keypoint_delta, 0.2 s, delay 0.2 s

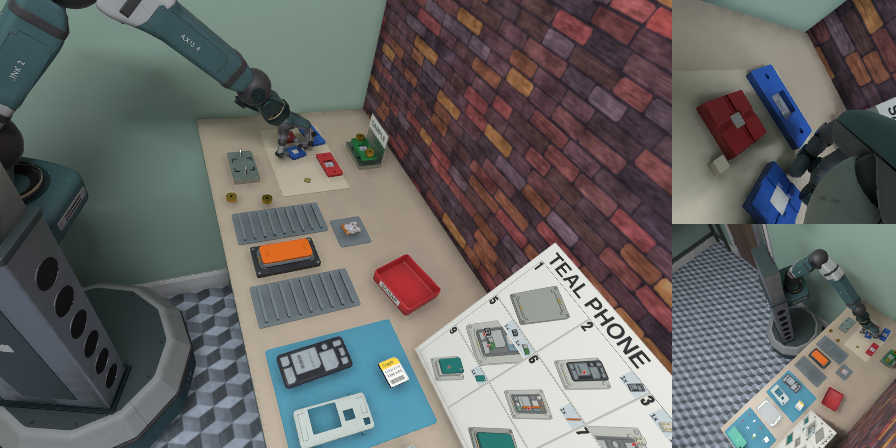R -7 663 859, 12 98 -15, 77 0 64, 30, tips 16 16 107, 16 78 108, 6 43 74. Base. Camera 665, 11 72 68, 99 -15 0

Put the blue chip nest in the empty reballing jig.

R500505500504499503497499497t500503499i500495500m500500500 B500500500
